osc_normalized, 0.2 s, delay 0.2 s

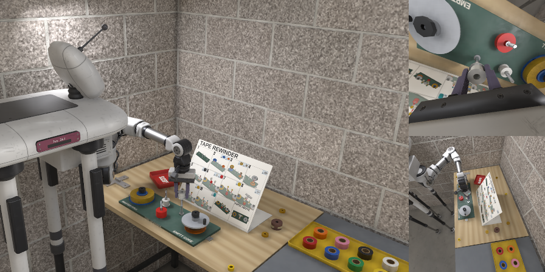R 572 -112 110, 0 -1 -100, -60 80 -1, 35. Base. Camera -529 -1218 996, 69 62 -36, 68 -74 3

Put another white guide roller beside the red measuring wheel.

[0.002, 0.000, -0.093, 0.015, 0.003, 0.001, 0.54, 0.000, 0.000, 0.000]
